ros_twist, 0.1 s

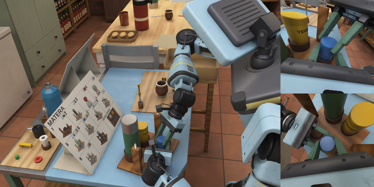R 433 3 92, 40 35 -85, 67 -74 1, 44. L 433 4 61, 3 -96 -26, -100 -3 -1, 43. Base. Camera 254 812 909, 25 -78 -57, -96 -25 -8

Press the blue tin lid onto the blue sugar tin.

right_twist: {linear: {x: 0.000, y: 0.000, z: -0.021}, angular: {x: 0.00, y: 0.00, z: 0.00}}
right_gripper: {position: 0.034}
left_twist: {linear: {x: 0.000, y: 0.000, z: 0.000}, angular: {x: 0.00, y: 0.00, z: 0.00}}
left_gripper: {position: 0.004}
cmd_vel: {linear: {x: 0.000, y: 0.000}, angular: {z: 0.00}}
